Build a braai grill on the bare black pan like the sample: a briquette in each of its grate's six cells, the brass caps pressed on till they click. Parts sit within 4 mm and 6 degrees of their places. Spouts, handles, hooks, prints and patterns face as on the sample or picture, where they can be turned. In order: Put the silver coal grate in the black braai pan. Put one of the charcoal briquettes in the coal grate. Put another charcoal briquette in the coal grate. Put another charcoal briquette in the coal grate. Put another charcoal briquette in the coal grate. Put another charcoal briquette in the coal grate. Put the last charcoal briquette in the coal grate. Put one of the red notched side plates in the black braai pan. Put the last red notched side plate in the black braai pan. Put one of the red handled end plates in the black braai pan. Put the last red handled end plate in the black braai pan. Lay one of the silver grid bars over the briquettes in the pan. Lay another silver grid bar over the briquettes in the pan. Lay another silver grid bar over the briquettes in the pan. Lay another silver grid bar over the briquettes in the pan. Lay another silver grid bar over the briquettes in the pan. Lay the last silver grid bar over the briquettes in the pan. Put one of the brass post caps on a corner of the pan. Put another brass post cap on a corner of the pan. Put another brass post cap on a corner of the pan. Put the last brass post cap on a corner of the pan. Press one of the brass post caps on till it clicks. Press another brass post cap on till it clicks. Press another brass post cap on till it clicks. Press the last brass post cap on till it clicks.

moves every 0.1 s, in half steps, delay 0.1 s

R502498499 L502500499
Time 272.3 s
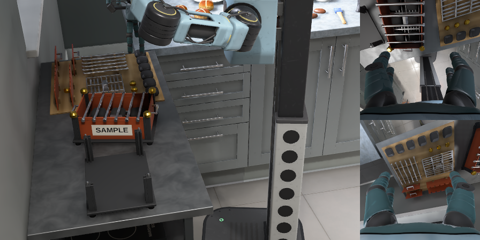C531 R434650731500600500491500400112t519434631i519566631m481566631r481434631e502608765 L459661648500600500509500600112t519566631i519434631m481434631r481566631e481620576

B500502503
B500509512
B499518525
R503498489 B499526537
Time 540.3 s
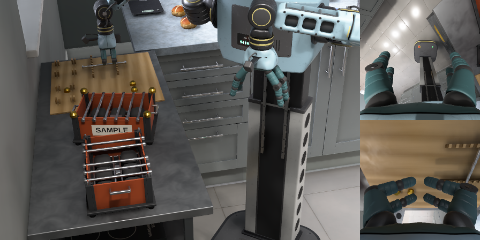C531 R421715723500600499482501598012t519486609i519514609m481514609r481486609e486619728 L543661553500600500413500549112t519566631i519434631m481434631r481566631e618619544

R482528635e485554510
R482528631e479558506
R483526621
R487526597
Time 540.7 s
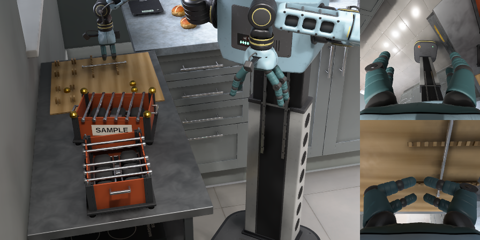C531 R418720745500600499482501598012t519486609i519514609m481514609r481486609e483629730 L543661553500600500413500549112t519566631i519434631m481434631r481566631e618620544

R491526565
R493522535
hold
R498504505502500499500
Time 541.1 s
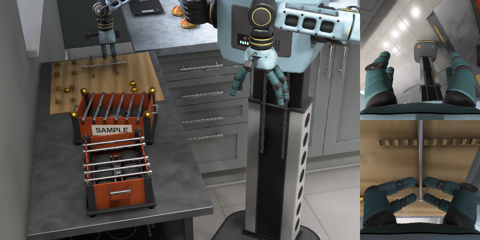C531 R416724754500600500482500598012t519486609i519514609m481514609r481486609e480635729 L543661553500600500413500549112t519566631i519434631m481434631r481566631e618620544

hold
hold
hold
R494508496
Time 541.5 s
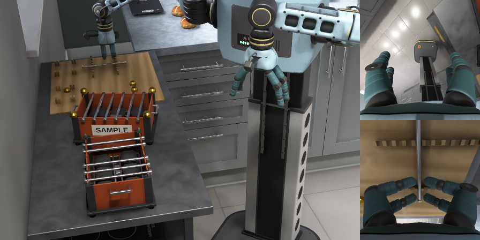C531 R416724754500600500482500598012t519486609i519514609m481514609r481486609e479635729 L543661553500600500413500549112t519566631i519434631m481434631r481566631e618620544

R486518494
R486528494
R491534496
R497536499
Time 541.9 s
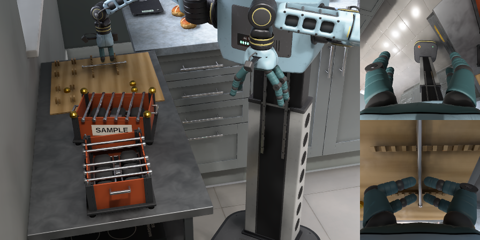C531 R414729753500600500482500598012t519486609i519514609m481514609r481486609e476638728 L543661553500600500413500549112t519566631i519434631m481434631r481566631e618620544

R502532499
R503520501
hold
hold
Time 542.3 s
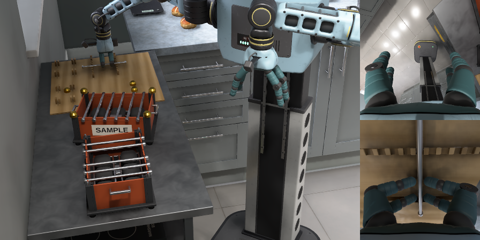C531 R413733753500600500482500598012t519486609i519514609m481514609r481486609e475641727 L543661553500600500413500549112t519566631i519434631m481434631r481566631e618620544

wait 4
R504498498
hold
hold
hold
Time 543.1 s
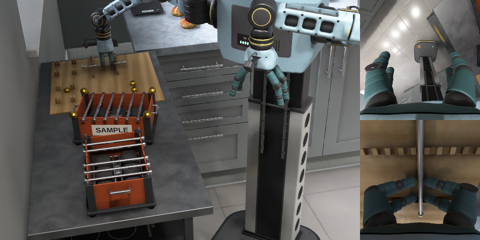C531 R414733753500600500482500598012t519486609i519514609m481514609r481486609e475641727 L543661553500600500413500549112t519566631i519434631m481434631r481566631e618620544

Rt500505500i500495500m500495500r500505500
hold
Rm500495500r500505500
Rt500499500i500500501m500499500r500505500
Rt500504497i500494495m500494495r500506495
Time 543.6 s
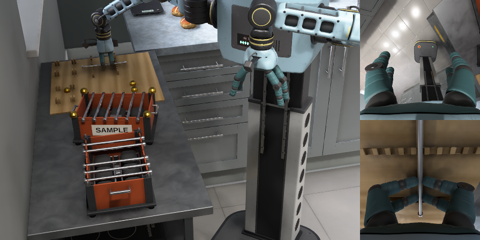C531 R414733753500600500482500598005t519490609i519511609m481511610r481490609e475641727 L543661553500600500413500549112t519566631i519434631m481434631r481566631e618620544

Rt500508493i500487489m500487489r500512489
R503496501t500511491i500483484m500482484r500516484
R504480498i500484487m500484486r500515487
R504464491t500509494i500486488m500485487
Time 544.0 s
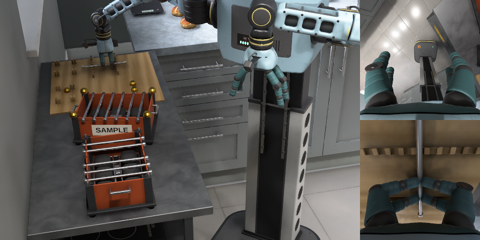C531 R414732753500600500482500598000t519493606i519507607m481507607r481493607e476640727 L543661553500600500413500549112t519566631i519434631m481434631r481566631e618620544

R508454467t500508495i500487490m500487489r500513489
R514456439i500487489
R520458407t500508494e529442508
R521458384
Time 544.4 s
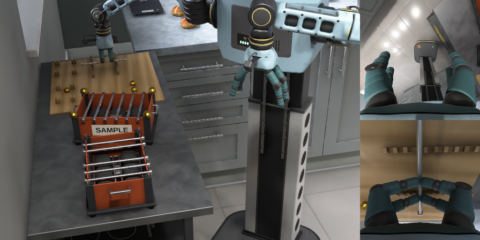C531 R415725745500600501482499598000t519493607i519507607m481507607r481493607e479632728 L543661553500600500413500549112t519566631i519434631m481434631r481566631e618620544

R524458371498500501500
R525458364
R526460363
R526460363
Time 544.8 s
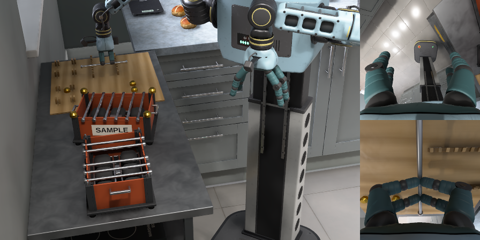C531 R419719723499600501482499598000t519493607i519507607m481507607r481493607e482621727 L543661553500600500413500549112t519566631i519434631m481434631r481566631e618619544

R526460363e500462487
R526460363
R527458365
R527458365
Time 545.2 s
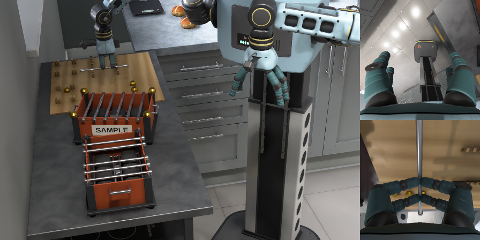C531 R422713703500600501482499598000t519493607i519507607m481507607r481493607e482616725 L543661553500600500413500549112t519566631i519434631m481434631r481566631e618619544

R526458363
R526460363e469496482
R526462363e460506480
R526464363e452512477
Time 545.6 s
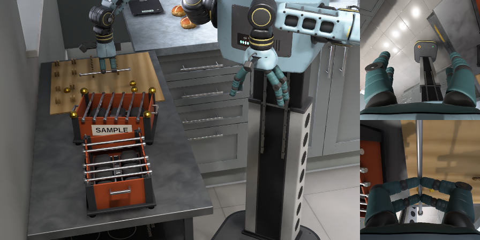C531 R426706681500600501482499598000t519493607i519507607m481507607r481493607e478612722 L543661553500600500413500549112t519566631i519434631m481434631r481566631e618619544

R526468363e441520472
R528472362
R527478360
R527484360
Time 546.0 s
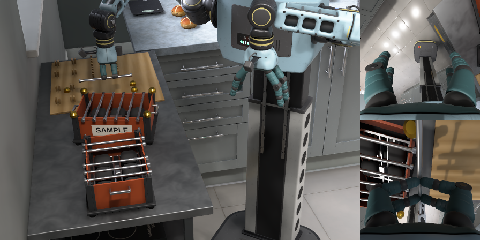C531 R430701658500600501482499598000t519493607i519507607m481507607r481493607e469615717 L543661553500600500413500549112t519566631i519434631m481434631r481566631e618619544

R526488358498502501500
R527492360
R527496360
R527500360
